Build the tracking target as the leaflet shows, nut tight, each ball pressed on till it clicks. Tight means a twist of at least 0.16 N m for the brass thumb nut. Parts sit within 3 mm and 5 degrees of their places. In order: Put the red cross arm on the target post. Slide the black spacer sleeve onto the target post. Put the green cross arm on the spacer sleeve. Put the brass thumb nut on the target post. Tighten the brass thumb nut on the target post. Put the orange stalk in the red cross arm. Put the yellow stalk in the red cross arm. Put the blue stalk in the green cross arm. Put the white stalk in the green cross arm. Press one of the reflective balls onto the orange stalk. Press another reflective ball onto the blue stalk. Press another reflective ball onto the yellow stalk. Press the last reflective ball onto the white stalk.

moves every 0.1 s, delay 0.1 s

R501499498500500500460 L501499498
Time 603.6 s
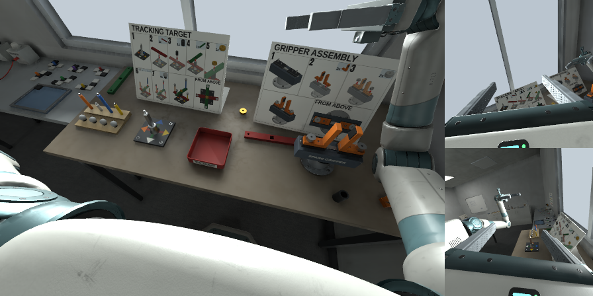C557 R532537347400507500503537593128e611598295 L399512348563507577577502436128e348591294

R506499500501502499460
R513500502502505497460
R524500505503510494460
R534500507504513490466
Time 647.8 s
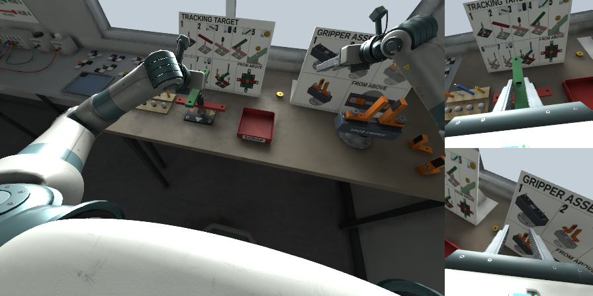C557 R596595400491571570599500512054e635578281 L473605388517567572597501476030e386599330

L500517498
L499513499
L500511499
L500508498
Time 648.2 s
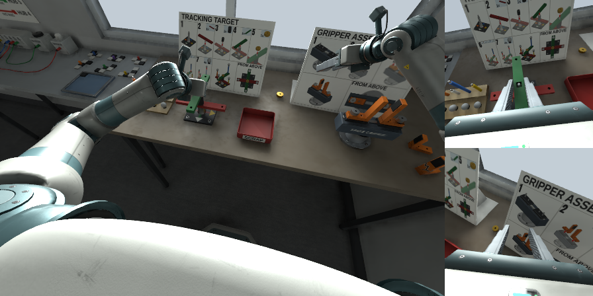C557 R596595400491571570599500512054e635578281 L473611388517567573597501476030e385602327

hold
L500500498
hold
hold
L500500498500500500512
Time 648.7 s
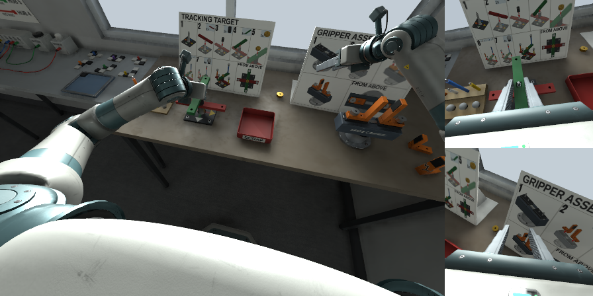C557 R596595400491571570599500512054e635578281 L473612388517567573597501476030e385602327

hold
hold
hold
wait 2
L498491491
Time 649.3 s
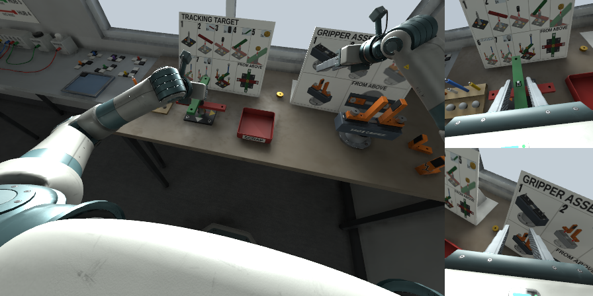C557 R596595400491571570599500512054e635578281 L473613388517567573597501476042e385602327

L495483483
L492477481500501500500
L489476485499502500500
L480473496498503500500
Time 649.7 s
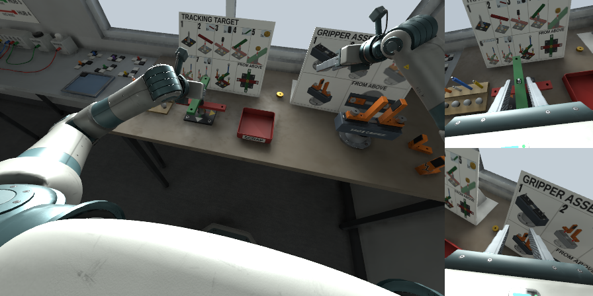C557 R596595400491571570599500512054e635578281 L470607383518567572597501475042e383600327

L470472505498504500500
L460476511498505500500
L454485514498505500500
L452501515498504500500
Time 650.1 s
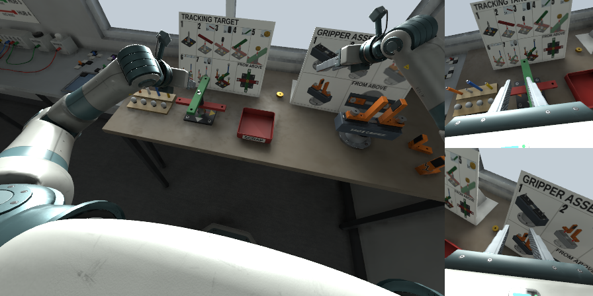C557 R596595400491571570599500512054e635578281 L459599386521569569595501470042e370591323

L452514516498504500500
L455519518e461483464
L459516521499502500500
L467508519
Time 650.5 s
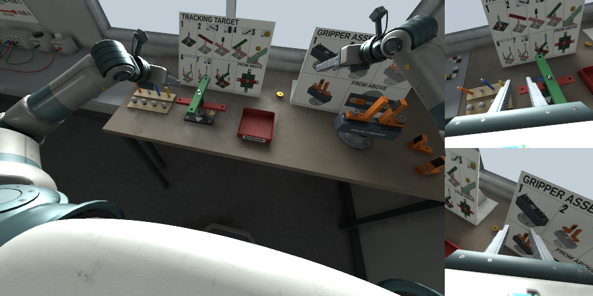C557 R596595400491571570599500512054e636578281 L444604393524570567594500467042e356585311

L475502516500501500500
L485498509
L492498504
hold
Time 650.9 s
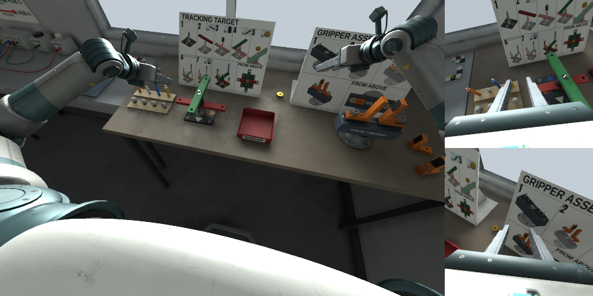C557 R596595400491571570599500512054e636578281 L437605397525570567594500466042e353582307

hold
hold
hold
B497505500
B491515500
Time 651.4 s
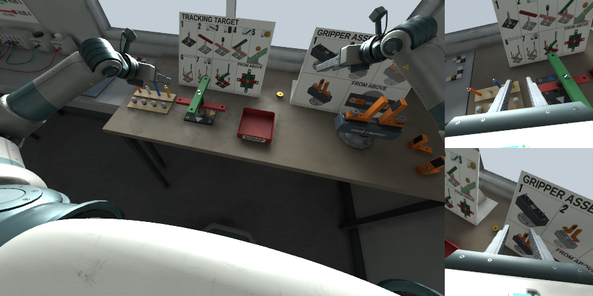C557 R596595400491571570599500512054e635578281 L437605397524570567594500466042e352582307

L498498498500500500500 B484526500
B479535500
L496499498 B474543500
B471550500
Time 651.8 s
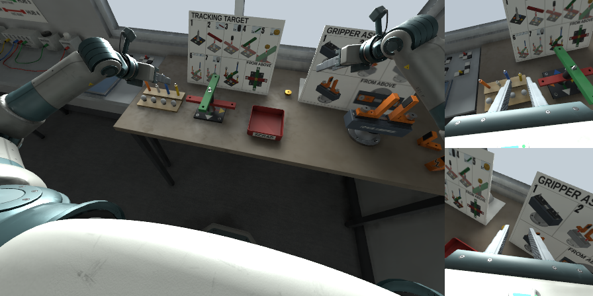C557 R596595400491571570599500513054e635578281 L437605397524570567594500466042e352581307

L500500500 B468553500
B467555500
B467555500
B469552500
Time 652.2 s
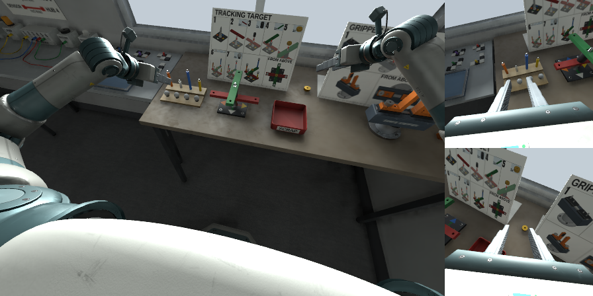C557 R596595400491571570599500512054e636578281 L437605397524570567594500466042e353582308

B472547501
B476541501
B480533500
B485524500
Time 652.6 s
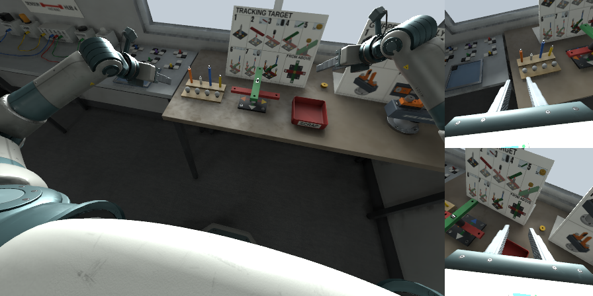C557 R596595400492571570599500512054e637578281 L438605397525570567594500466042e354582308

B492514500
hold
hold
hold
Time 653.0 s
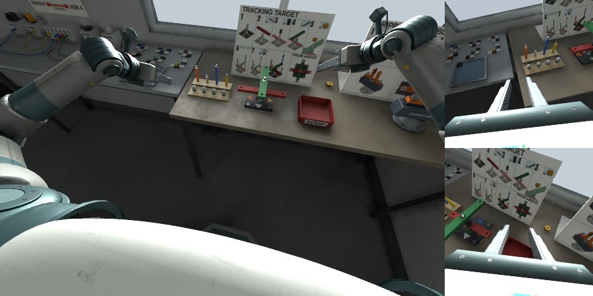C557 R597595400491571570599500512054e636578281 L438605397524571567594500466042e353582308

hold
hold
hold
hold
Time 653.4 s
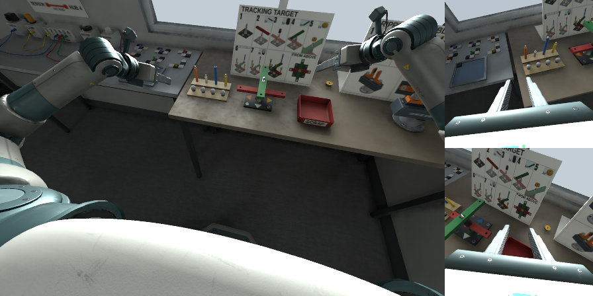C557 R596595400491571570599500512054e636578281 L437605397524570567594500466042e353582308

hold
hold
hold
R507507504501503500500
R516516510501507500500
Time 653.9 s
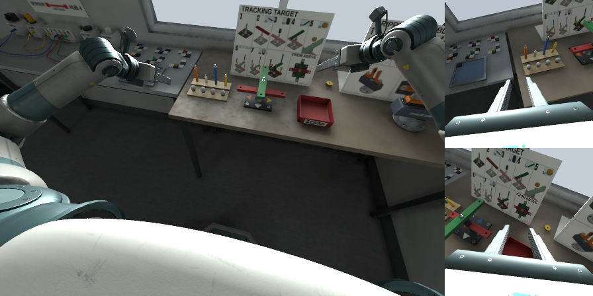C557 R596595400491571570599500512054e636578281 L437605397524570567594500466042e353582308

R527527519502511500500
R536534524502514500500
R542539527503515500500
R545540528503516500500
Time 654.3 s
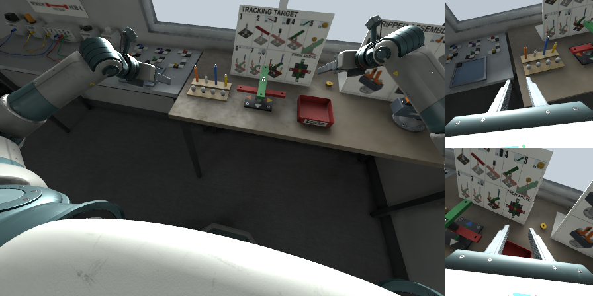C557 R603603405499570572600500502054e634582281 L437605397524570567594500466042e353582308

R548539529503516500500
R549538529503516499500
R547535529503514499500
R542532527503513499500
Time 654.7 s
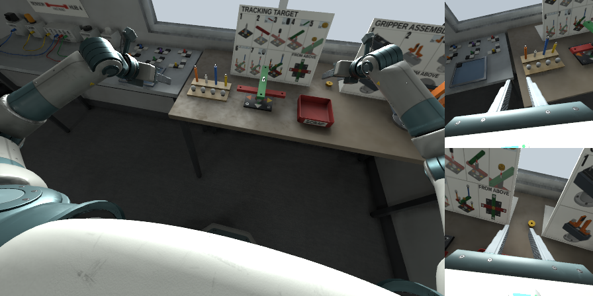C557 R621618417513568573598500482054e627588286 L437605397524570567594500466042e353582308

R531526523502510499500
R520519518502508499500
R510510510
R504504504
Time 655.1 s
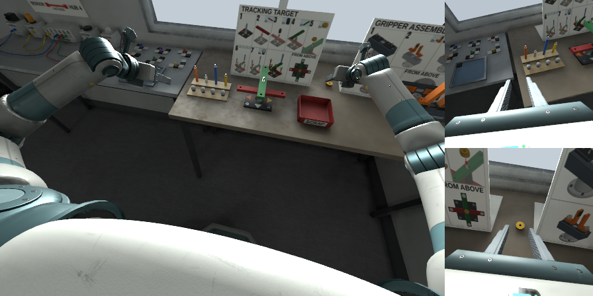C557 R631627424521566572596500471054e621589291 L437605397524570567594500466042e352582307

hold
hold
hold
R503506507
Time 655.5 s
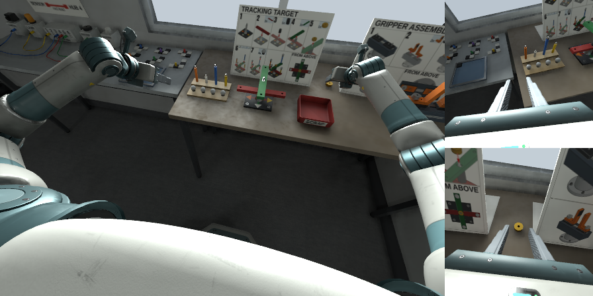C557 R632627425522566572595500470054e621589291 L437605397524570567594500466042e352582307

R506513514
R507518519
R507518519
R506517517
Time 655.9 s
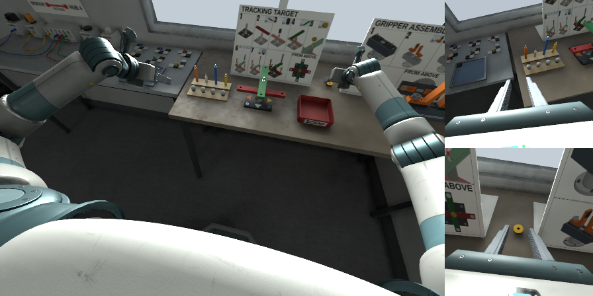C557 R634633431522566572595500470054e616589297 L437605397524570567594500466042e353582307

R505515514
R504509509
hold
hold
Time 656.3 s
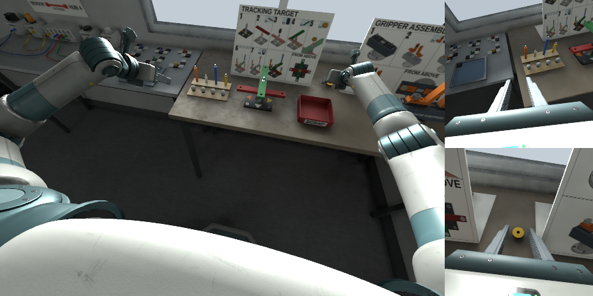C557 R635637435522566572595500470054e610587301 L437605397524570567594500466042e353582307

hold
hold
R500499498500500500460
R500499498500500500460
R500499498500500500460
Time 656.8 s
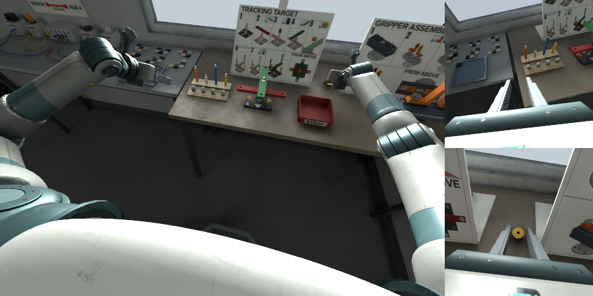C557 R635637435522566572595500470031e610587301 L437605397524570567594500466042e352582307

R501499498500500500490
R500499498500500500490
R500499498500500500490
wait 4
R500491498
R497483497500499500500
R488476494500497500500
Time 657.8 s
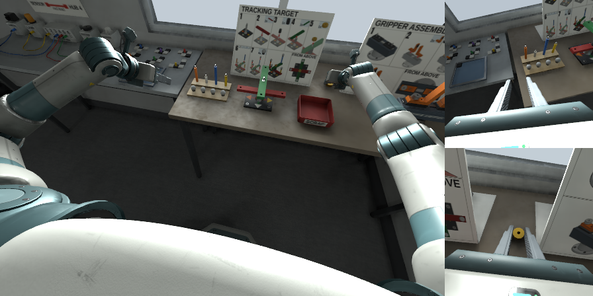C557 R635636435523566572595500470031e611587301 L437605397524570567594500466042e353582307

R475474489500495500500
R461475483500492500500
R449476478500489500500
R442477475500488500500
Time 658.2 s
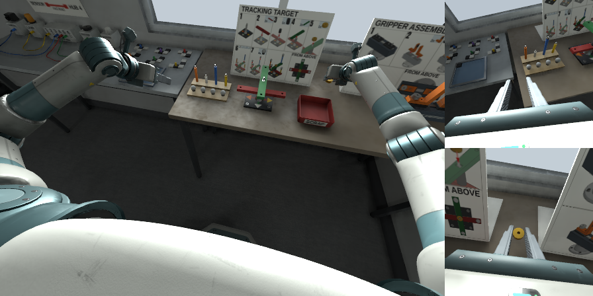C557 R626628431518566573597499476031e617588296 L437605397524570567594500466042e352582307

R437478473500487501500
R436479473500486501500
R435479474500485501500
R435479475500484501500
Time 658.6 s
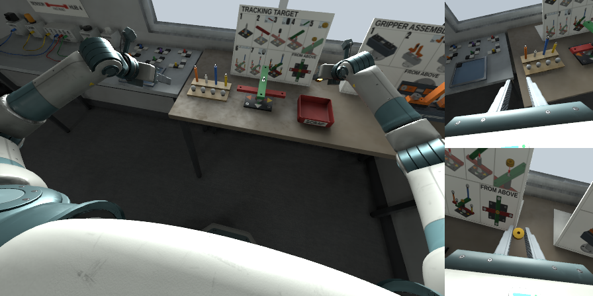C557 R605621423508565575600499490031e621590290 L437605397524570567594500466042e352582307

R434478477500484500500
R435475479500483500500
R435472482500483500500
R434470484500482501500
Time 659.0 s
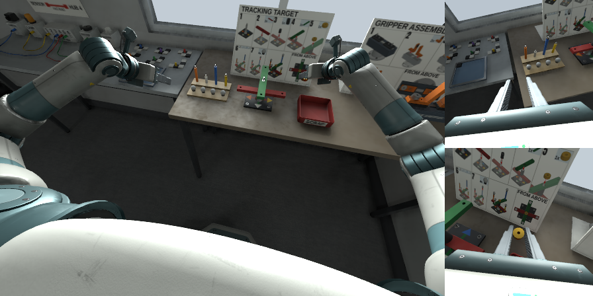C557 R584614416494565575600499509031e622590290 L437605397524570567594500466042e353582307

R434470485499482501500e491486515
R434470486500481501500e490484517
R435471486500481500500e487485519
R438475486500481500500
